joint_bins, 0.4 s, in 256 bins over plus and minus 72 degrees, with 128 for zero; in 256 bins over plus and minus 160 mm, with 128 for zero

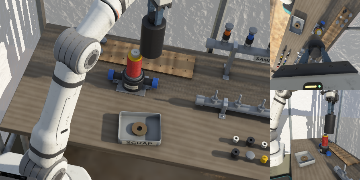R joints 25 20 62 -1 97 -151, 545 -233 364, -1 -1 -100, 81 59 -1, 40. Torso joints 371. Camera -530 -320 1354, 61 7 -79, 19 -98 6

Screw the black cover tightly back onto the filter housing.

120 122 139 128 123 105 2 128
